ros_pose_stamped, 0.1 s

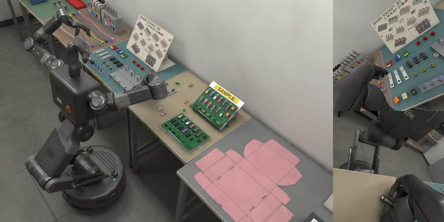R 372 -140 0, 0 0 -100, -79 62 -1, 11, tips 18 28 107, 18 66 108, 7 43 74, -10 40 66, -21 39 59. L 361 432 237, 0 0 -100, -100 0 0, 96, tips 15 12 123, 21 -106 124, 4 -106 125, -13 -107 122, -28 -104 102. Base. Camera -560 -1250 1346, 53 47 -70, 70 -71 5
right_pose: {position: {x: 0.3716, y: -0.1405, z: -0.0001}, orientation: {x: -0.437, y: 0.899, z: -0.003, w: 0.001}}
right_gripper: {position: 0.0112}
right_thumb: {thumb_x: 0.0176, thumb_y: 0.0283, thumb_z: 0.1069}
right_index: {index_x: 0.0176, index_y: 0.0659, index_z: 0.1079}
right_middle: {middle_x: 0.0066, middle_y: 0.0432, middle_z: 0.0744}
right_ring: {ring_x: -0.0100, ring_y: 0.0400, ring_z: 0.0659}
right_little: {little_x: -0.0213, little_y: 0.0392, little_z: 0.0594}
left_pose: {position: {x: 0.3607, y: 0.4325, z: 0.2366}, orientation: {x: 0.708, y: -0.706, z: 0.001, w: 0.000}}
left_gripper: {position: 0.0960}
left_thumb: {thumb_x: 0.0151, thumb_y: 0.0120, thumb_z: 0.1231}
left_index: {index_x: 0.0211, index_y: -0.1057, index_z: 0.1242}
left_middle: {middle_x: 0.0040, middle_y: -0.1062, middle_z: 0.1253}
left_ring: {ring_x: -0.0125, ring_y: -0.1069, ring_z: 0.1215}
left_little: {little_x: -0.0281, little_y: -0.1044, little_z: 0.1022}
base: {forward: 0.0000, left: 0.0000, turn_left: 0.000}

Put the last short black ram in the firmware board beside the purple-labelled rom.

right_pose: {position: {x: 0.3718, y: -0.1404, z: 0.0002}, orientation: {x: -0.437, y: 0.899, z: -0.003, w: 0.001}}
right_gripper: {position: 0.0046}
right_thumb: {thumb_x: 0.0177, thumb_y: 0.0333, thumb_z: 0.1068}
right_index: {index_x: 0.0177, index_y: 0.0609, index_z: 0.1079}
right_middle: {middle_x: 0.0066, middle_y: 0.0432, middle_z: 0.0740}
right_ring: {ring_x: -0.0100, ring_y: 0.0400, ring_z: 0.0655}
right_little: {little_x: -0.0210, little_y: 0.0392, little_z: 0.0590}
left_pose: {position: {x: 0.3605, y: 0.4324, z: 0.2366}, orientation: {x: 0.708, y: -0.706, z: 0.000, w: 0.000}}
base: {forward: 0.0001, left: 0.0000, turn_left: 0.000}
